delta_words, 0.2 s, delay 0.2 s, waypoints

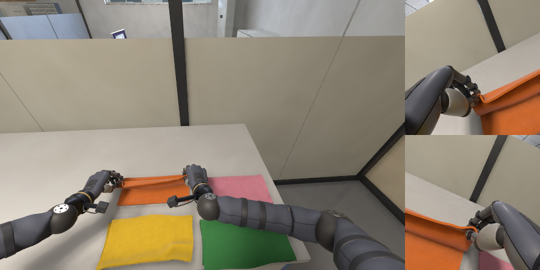R -67 547 417, -34 82 46, -6 -51 86, 0, tips 17 46 122, 21 59 126, 3 53 124, -12 50 121, -28 51 110. L -334 551 397, 20 83 51, 8 51 -86, 0, tips 17 -46 122, 25 -58 126, 4 -54 124, -12 -50 122, -28 -52 110. Base. Head 0 38. Camera 1437, 0 62 79, 100 0 0

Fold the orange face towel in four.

R right 1 down 31 near 17 tipaway 4t501524487i498479492m501493496r500501500l500500500 L right 2 down 29 near 15 tipaway 2t502478488i495520491m501507497r500499500l500499500 B500500500 E500501
